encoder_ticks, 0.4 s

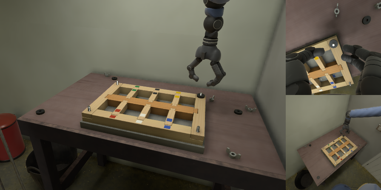R joints 97 61 -124 85 -62 5 -128, 754 -622 147, 1 0 -100, -46 -89 0, 47, tips 0 -36 158, 15 34 160, -15 34 160. Torso joints 914. Base. Camera -142 -558 499, 87 22 -45, 26 -97 3
3156,2739,639,3012,1338,2106,586,47,0,-36,158,15,34,160,-15,34,160,914,0,0,2048

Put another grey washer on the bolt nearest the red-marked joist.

3160,2738,640,3012,1332,2109,587,47,0,-36,159,15,34,160,-15,34,160,914,0,0,2048
